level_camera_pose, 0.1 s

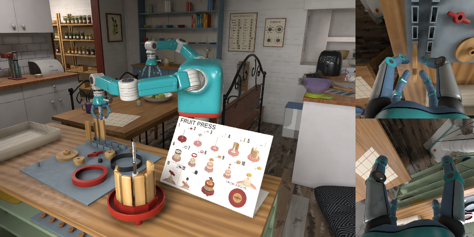R -190 314 1955, 0 100 0, -17 0 -99, 126, tips 0 -73 123, 72 0 123, 0 72 123, -72 0 123. L -437 466 1445, 0 100 1, 21 1 -98, 32, tips 0 23 123, 23 0 123, 0 -22 123, -23 0 123. Base. Camera 632, 0 31 95, 100 0 0
R453579739500600500483500401126t500500500i500500500m500500500r500500500 L391616611500600501521501402032t500500500i500500500m500500500r500500500 B500500500

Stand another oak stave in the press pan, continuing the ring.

L392621611500600501521501402032
